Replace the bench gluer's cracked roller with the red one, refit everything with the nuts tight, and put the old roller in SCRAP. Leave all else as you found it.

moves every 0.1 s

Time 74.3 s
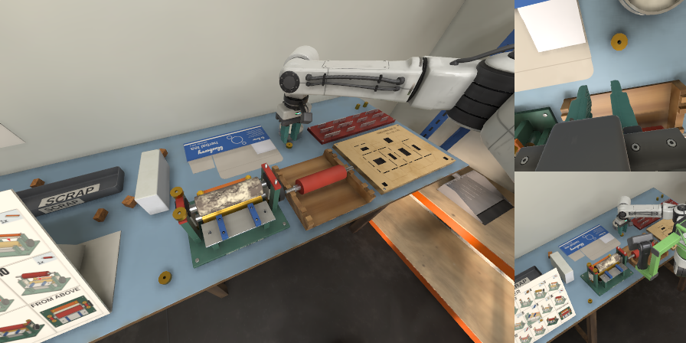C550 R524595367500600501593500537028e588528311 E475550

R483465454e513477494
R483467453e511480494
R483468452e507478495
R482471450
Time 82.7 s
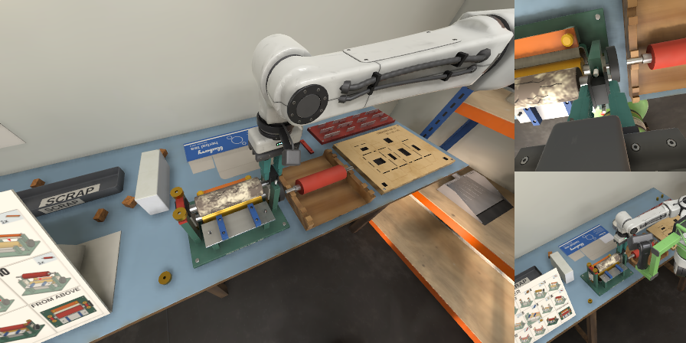C550 R505579318500600500592500538024e590513309 E475550

R509481516
R516486529
R523496543501501500500
R526504556e514505494
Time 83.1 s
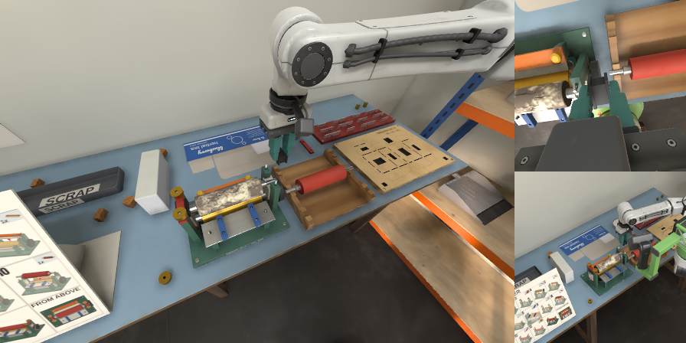C550 R512576331500600499593500538024e594511307 E475550

R527515550e509509497
R526519548
R525524546
R525527545
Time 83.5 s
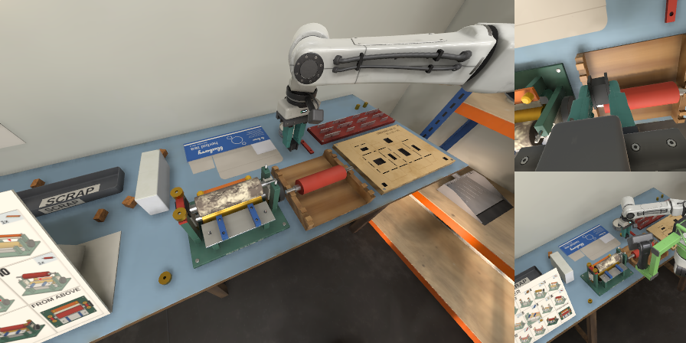C550 R524584351500600499593500538024e597517306 E475550

R523532543
R522536540e495521504
R519540535e492522505
R516543530e490525505
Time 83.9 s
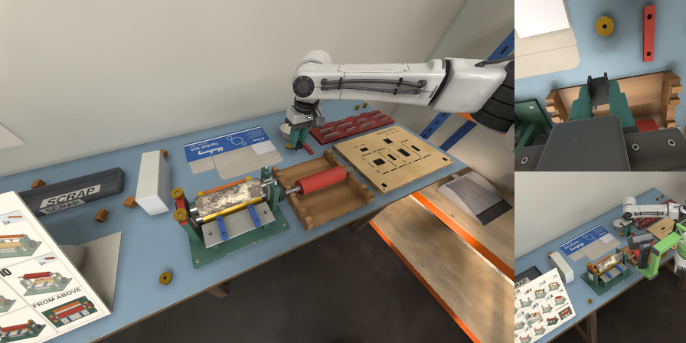C550 R533600367500600499593500538024e595526308 E475550

R510542520e492525503
R506533511
R502525504
R501517501500500500510
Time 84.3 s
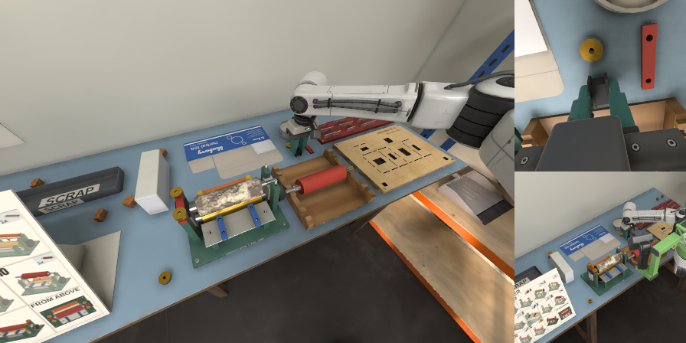C550 R535613371500600500593500538024e592535309 E475550

R500508500500500500508
hold
hold
hold
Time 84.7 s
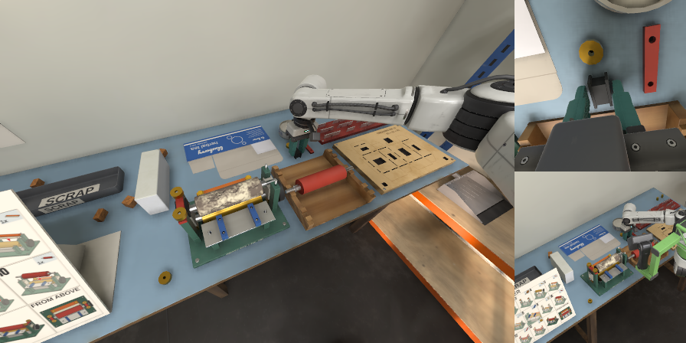C550 R535614371500600500593500538032e592536309 E475550

hold
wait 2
R500491499
R499480499500501500504
R497471497500502500500
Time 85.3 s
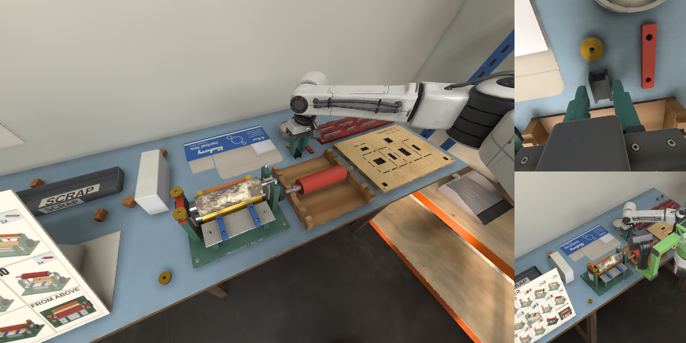C550 R535610371500600500593500537032e592534309 E475550

R494467493500503500500e504479499
R488465487500505500500e503476500
R481465480500508500500
R474466472500510500500
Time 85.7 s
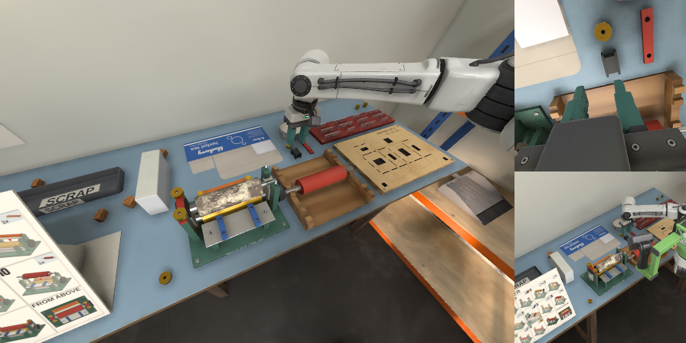C550 R530596366500600500595500530036e593526309 E475550

R469466466500512500500
R465469463499513500500e492478502
R463473461499514500500e487479504
R462476460500513500500e484482505
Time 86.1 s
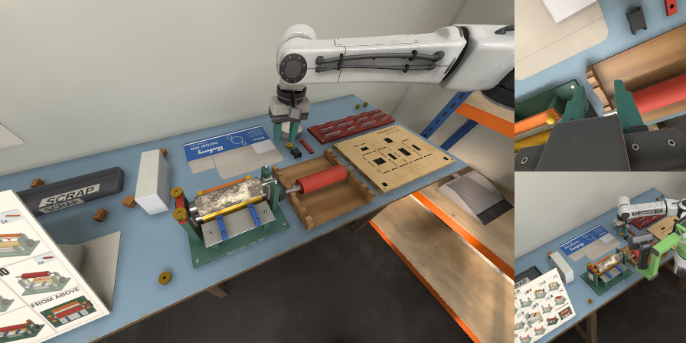C550 R515583351500600500599500512036e590517309 E475550

R462479460500513500500e483484505
R461482459499513501500e478485506
R460483458499514501500
R460485457499514500500
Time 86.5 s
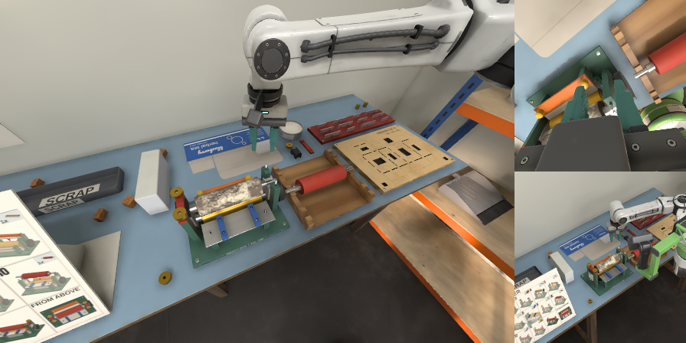C550 R498574333500600500600500492036e582510312 E475550

R460487457500513500500
R460490458500513500500e464487506
R460491457500514500500e462487505
R459494457499514501500e459488503
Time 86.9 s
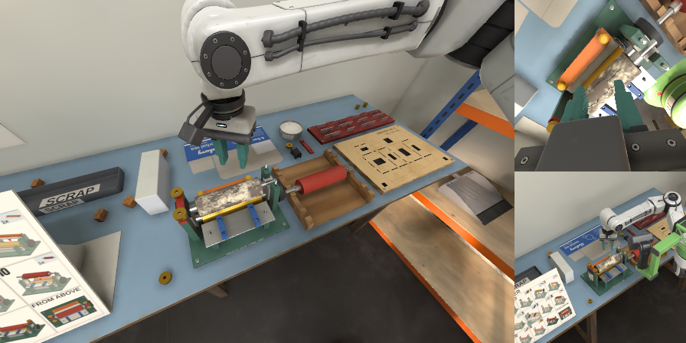C550 R481570315501600501596500472036e567505315 E475550

R459497457499513501500
R461500458500512500500
R463504461500511500500
R469509468500509500500
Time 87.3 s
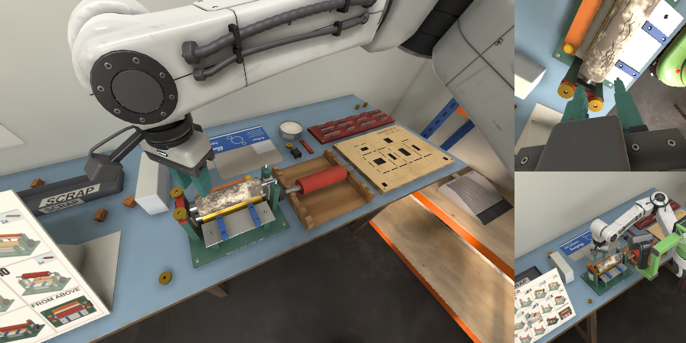C550 R464570298501600500590500456036e548503315 E475550

R476513475500506501500
R486517484500503501500e481506499
R493520492
R497518497500501500500
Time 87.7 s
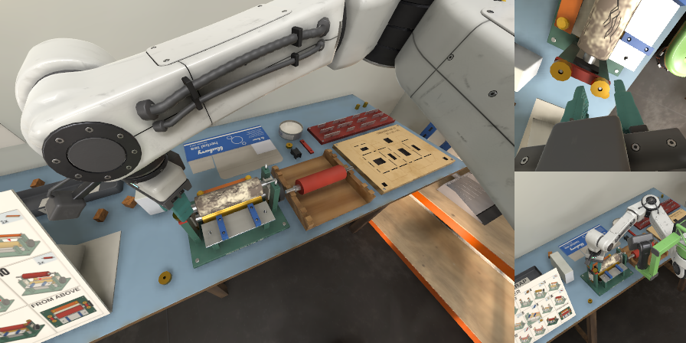C550 R457577290500600500587500450036e538505315 E475550

R499514499500501500464
R501507500
R501502500
hold
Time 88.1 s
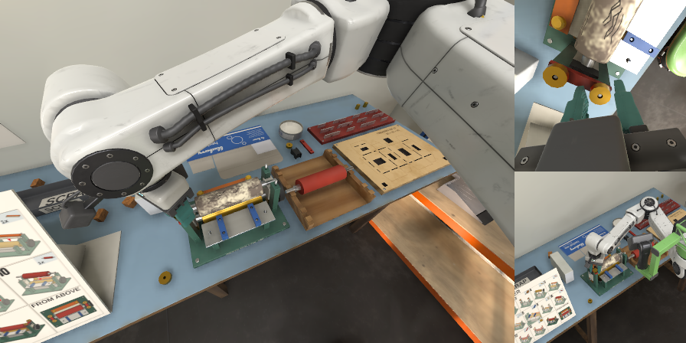C550 R457581290500600500586500450034e538508315 E475550

hold
hold
hold
hold
R500500499500476500500
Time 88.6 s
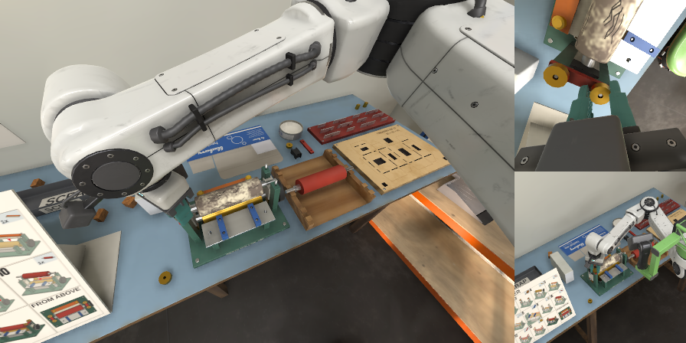C550 R457581290500600500586500450026e538508315 E475550

R500500499500453500500e500505501
R501500499499444500500
R501500500499443500500
R501500500500443500500e500507501
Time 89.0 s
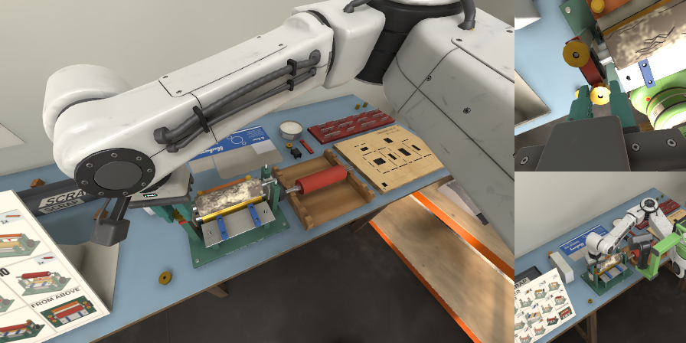C550 R457581290500600500598500522026e538511316 E475550

R500500499500443500500
R500500499500443500500e500506501
R500500500500443500500
R500500500500443500500e501505501
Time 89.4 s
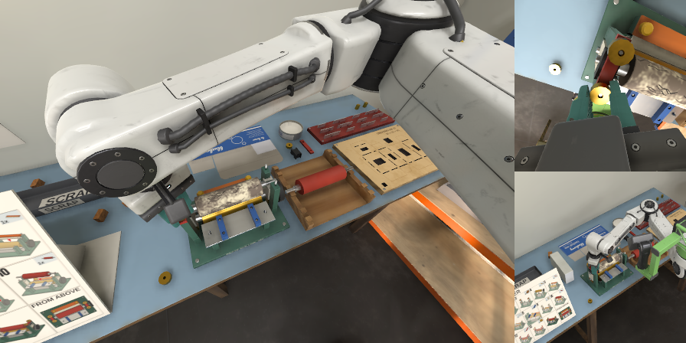C550 R457581290500600500549500587026e539514317 E475550

R500500500500443500500
R500500500500443500500
R500499500500443500500e498504500
R500499499500444500500
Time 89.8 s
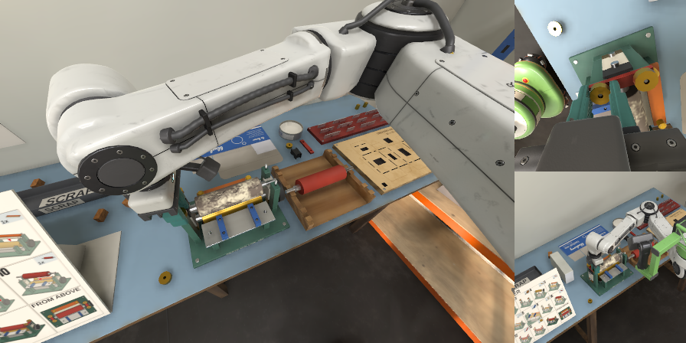C550 R457581290500600500468500595026e539516317 E475550

R500499499500443500500e499503500
R500499499501443500500
R500499499500443500500e498504500
R500499499500443500500
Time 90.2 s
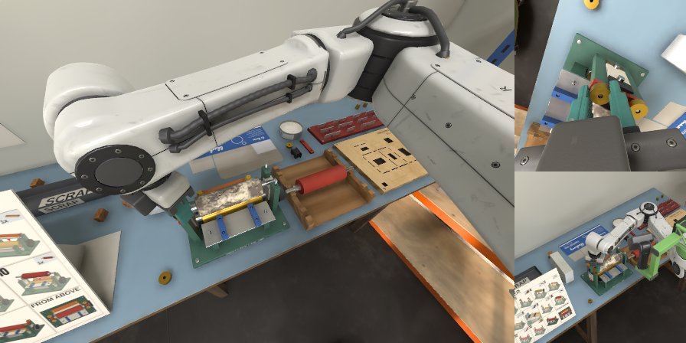C550 R457581290500600500409500541026e539518317 E475550

R500499499500443500500e499503500
R500499499500443500500
R500499499500443500500e499504500
R500499499500443500500
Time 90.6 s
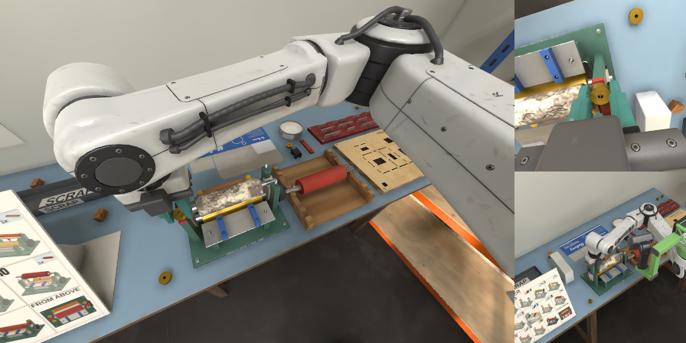C550 R457581290500600500409500459026e539520317 E475550

R500499499500443500500e499503500
R500499498500443500500
R500499498500443500510e499502500
R500499498500443500508
